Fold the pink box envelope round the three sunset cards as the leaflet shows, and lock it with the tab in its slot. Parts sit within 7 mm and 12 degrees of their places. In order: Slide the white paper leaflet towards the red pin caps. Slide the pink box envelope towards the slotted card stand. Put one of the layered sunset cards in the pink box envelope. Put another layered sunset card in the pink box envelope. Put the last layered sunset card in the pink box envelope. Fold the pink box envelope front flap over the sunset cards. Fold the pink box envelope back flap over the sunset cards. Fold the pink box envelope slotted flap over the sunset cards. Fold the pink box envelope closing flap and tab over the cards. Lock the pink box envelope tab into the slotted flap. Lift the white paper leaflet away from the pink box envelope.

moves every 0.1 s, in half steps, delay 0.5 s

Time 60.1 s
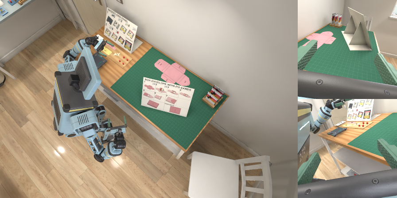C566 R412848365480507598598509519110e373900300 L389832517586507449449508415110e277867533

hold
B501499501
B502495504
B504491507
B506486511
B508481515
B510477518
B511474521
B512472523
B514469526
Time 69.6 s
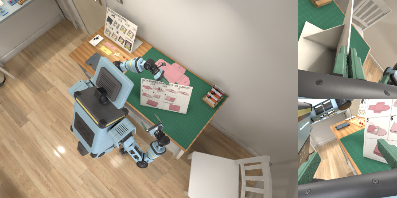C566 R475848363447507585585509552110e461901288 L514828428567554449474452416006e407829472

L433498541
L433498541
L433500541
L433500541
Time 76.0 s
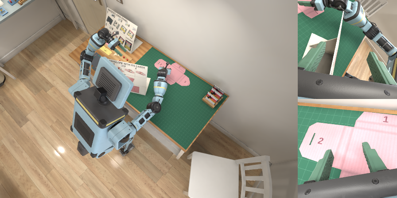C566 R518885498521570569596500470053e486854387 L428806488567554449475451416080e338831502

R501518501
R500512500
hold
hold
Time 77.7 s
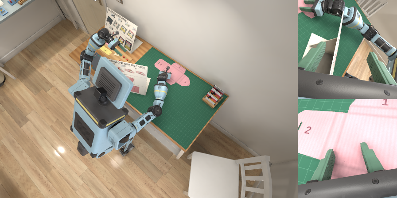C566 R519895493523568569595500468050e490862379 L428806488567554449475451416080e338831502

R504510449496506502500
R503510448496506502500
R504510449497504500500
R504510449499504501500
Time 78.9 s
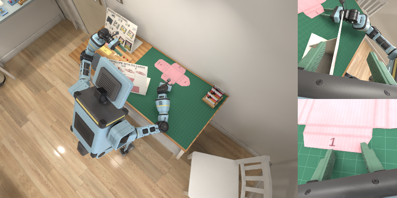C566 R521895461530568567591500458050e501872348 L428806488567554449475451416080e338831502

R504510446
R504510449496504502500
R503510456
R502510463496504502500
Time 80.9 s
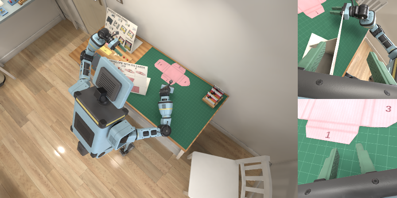C566 R523883458520573566596500471033e505863352 L428806488567554449475451416080e338831502

hold
R501500499
hold
R503500497 B500500501
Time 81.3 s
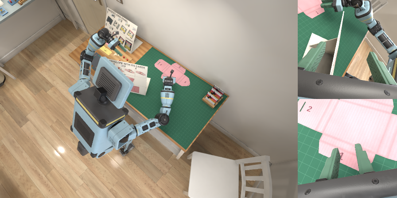C566 R523881473508576564599500487030e501857366 L428806488567554449475451416080e338831502

R506500494 B500500502
R507500490500502500500 B500500504
R510500487 B500500506
R512500484500504500500 B500501508
R514500480 B500501509
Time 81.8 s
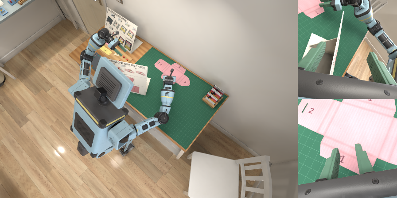C566 R523880474508576564599500487030e501857366 L428806488567554449475451416080e338831502

R517500477500504500500 B500500511
R520500472500506500500 B500500513
R523502469500506500500 B500500514
R523502467499506501500 B500500515
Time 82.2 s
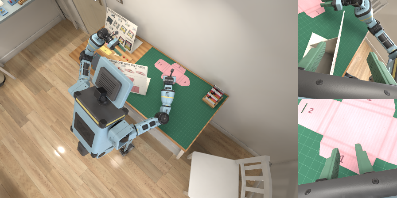C566 R524880473508576564599500487030e502857366 L426806489568554450476451416080e335831502

R525500465499506501500 B500500516
R527500462500506500500 B500500518
R529500458500508500500 B500501519
R531500457500508500500 B500501520
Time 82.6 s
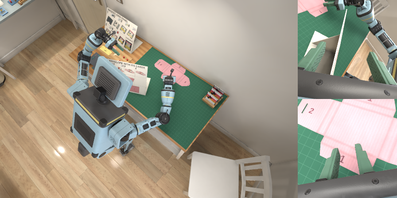C566 R523880473509576564599500487030e504858365 L421806491569554452479451415080e330831500

R532500457500508500500 B500500521
R535500454500508500500 B500500522
R536502452500510500500 B500500522
R535502451500510500500 B500501523
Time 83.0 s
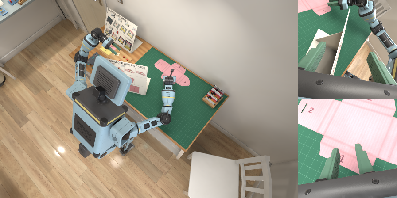C566 R523880473508576564599500487030e507859365 L414806493572554456484451414080e322831498

R535500450500508500500 B500501523
R536500447500508500500 B500500524
R537502448500510500500 B500500524
R538500449500510500500 B500500524
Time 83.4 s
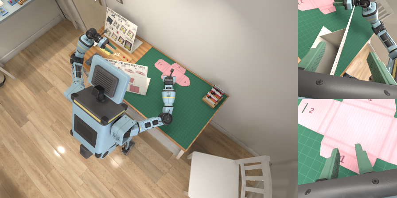C566 R524880473508576564599500487030e510860365 L405806496575554461489451413080e313831494

R536500449498510501500 B500501524
R537500450498510501500 B501501524
R536502450500508500500 B501500523
R535500451500508500500 B500500522
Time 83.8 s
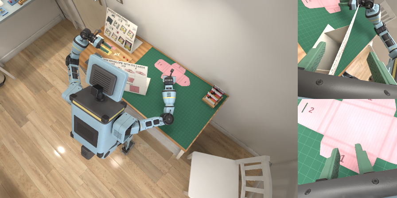C566 R523880473508576564599500487030e513860364 L395806498577554466496451413080e303831490

R536502452500510500500 B500500522
R535500453500510500500 B500501522
R532500456500508500500 B500501521
R531500457500508500500 B500500520
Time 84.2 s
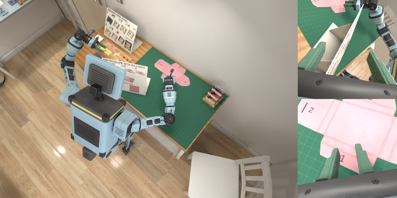C566 R523880474509577564599500487030e515859364 L385806500580554472502451413080e294831485

R530502458498508501500 B500500519
R529500461500506500500 B500500518
R525502466500506500500 B500501517
R522500468500506500500 B500501515
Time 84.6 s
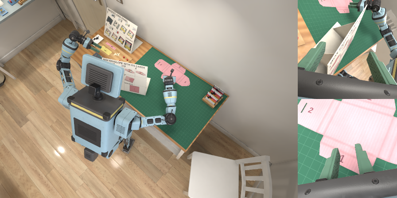C566 R523880473509576564599500487030e517857364 L375806500581554478508451413080e286831479

R521500471500506500500 B500500514
R522500473 B500500513
R517502477500504500500 B500500511
R512500481500504500500 B500500509
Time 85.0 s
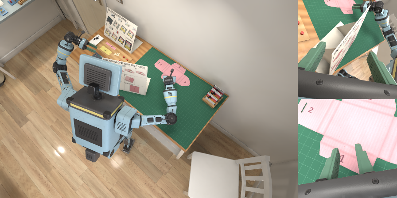C566 R524880473509576564599500487030e518855363 L367806500582554482513451414080e279831474

R511500484 B500500508
R511500488499502503500 B500500506
R508500491 B500500504
R505500494500502500500 B500500502
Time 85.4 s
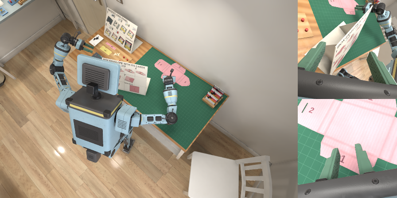C566 R523881474509576564599500487030e519852363 L361806500583554486517451414080e275831470

hold
hold
R501500504
R504498526
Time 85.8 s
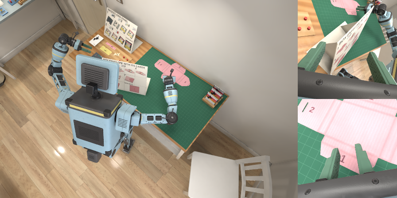C566 R523880474508577564599500487030e519851363 L358806500583554488519451415080e273831469

R507496555
R510494579
R515492594
R514490598
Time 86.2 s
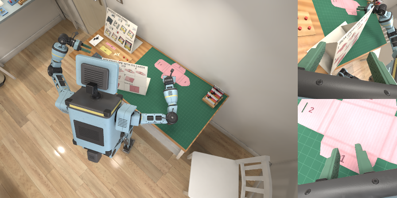C566 R523880474508577564599500487030e519851363 L358806500583554488519451415080e273831469

R514490598
R515490600
R514496598
R511512589
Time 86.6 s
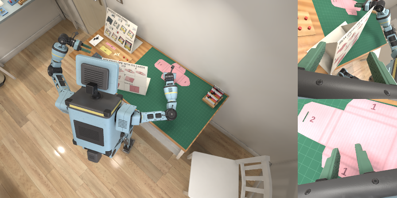C566 R525880487508577564599501487030e516856381 L358806500583554488519451415080e273831469

R507530575
R502540554501502497500
R499540536
R502526518
